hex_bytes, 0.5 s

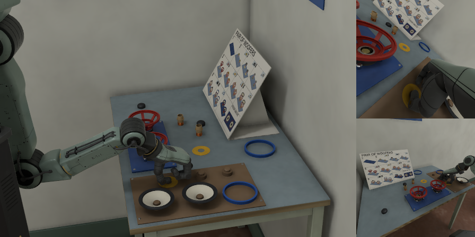R -57 1001 1427, 2 100 1, 90 -3 43, 9, tips 22 36 129, 24 76 130, 8 52 90, -13 48 80. Base. Camera 999, -2 48 88, 100 5 0

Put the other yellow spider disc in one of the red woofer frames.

800800800800800800F757FA8118028027BC7FC800800800800800800800800800
